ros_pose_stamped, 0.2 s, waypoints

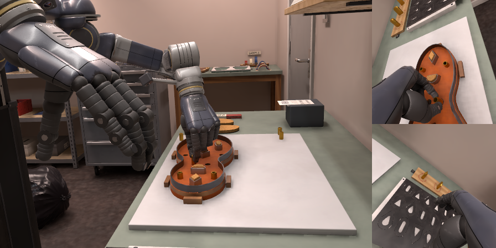R 418 -443 215, 0 0 -100, 100 0 0, 96, tips 15 -12 123, 21 106 124, 4 106 125, -13 107 122, -28 104 102. L 439 3 54, -7 14 -99, -49 86 16, 0, tips 15 -37 124, 16 -59 125, 7 -45 63, -10 -42 56, -22 -41 51. Base. Camera 593 -780 331, -20 95 -24, 98 20 -6
right_pose: {position: {x: 0.4176, y: -0.4425, z: 0.2149}, orientation: {x: -0.707, y: -0.707, z: 0.000, w: 0.002}}
right_gripper: {position: 0.0960}
right_thumb: {thumb_x: 0.0149, thumb_y: -0.0120, thumb_z: 0.1231}
right_index: {index_x: 0.0211, index_y: 0.1056, index_z: 0.1242}
right_middle: {middle_x: 0.0039, middle_y: 0.1063, middle_z: 0.1253}
right_ring: {ring_x: -0.0125, ring_y: 0.1067, ring_z: 0.1216}
right_little: {little_x: -0.0281, little_y: 0.1043, little_z: 0.1022}
left_pose: {position: {x: 0.4391, y: 0.0027, z: 0.0541}, orientation: {x: 0.256, y: -0.963, z: -0.079, w: 0.017}}
left_gripper: {position: 0.0001}
left_thumb: {thumb_x: 0.0153, thumb_y: -0.0368, thumb_z: 0.1241}
left_index: {index_x: 0.0157, index_y: -0.0592, index_z: 0.1249}
left_middle: {middle_x: 0.0069, middle_y: -0.0445, middle_z: 0.0632}
left_ring: {ring_x: -0.0105, ring_y: -0.0423, ring_z: 0.0561}
left_little: {little_x: -0.0218, little_y: -0.0414, little_z: 0.0512}
base: {forward: 0.0000, left: 0.0000, turn_left: 0.000}

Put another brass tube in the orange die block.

right_pose: {position: {x: 0.4180, y: -0.4431, z: 0.2145}, orientation: {x: -0.707, y: -0.707, z: 0.000, w: 0.001}}
left_pose: {position: {x: 0.4396, y: 0.0019, z: 0.0513}, orientation: {x: 0.257, y: -0.965, z: -0.049, w: 0.007}}
left_gripper: {position: 0.0000}
left_thumb: {thumb_x: 0.0160, thumb_y: -0.0459, thumb_z: 0.1211}
left_index: {index_x: 0.0168, index_y: -0.0503, index_z: 0.1219}
left_middle: {middle_x: 0.0068, middle_y: -0.0440, middle_z: 0.0638}
left_ring: {ring_x: -0.0102, ring_y: -0.0422, ring_z: 0.0562}
left_little: {little_x: -0.0211, little_y: -0.0406, little_z: 0.0519}
base: {forward: 0.0001, left: -0.0002, turn_left: 0.000}
